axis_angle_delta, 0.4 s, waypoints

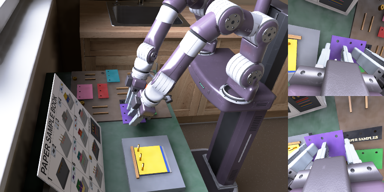R 464 101 890, 28 20 -94, -1 -98 -21, 45. L 465 188 889, 35 -27 -89, 0 -96 29, 32. Base. Camera 623 941 1555, -20 -79 -59, -98 19 8

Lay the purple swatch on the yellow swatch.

right position: -4.1 10.0 0.4; rotation: 0.84 0.37 0.40 1.4; gripper: 4.4
left position: -4.3 9.4 0.2; rotation: -0.68 0.72 0.14 0.6; gripper: 3.1
base: 0.1 0.0 0.0
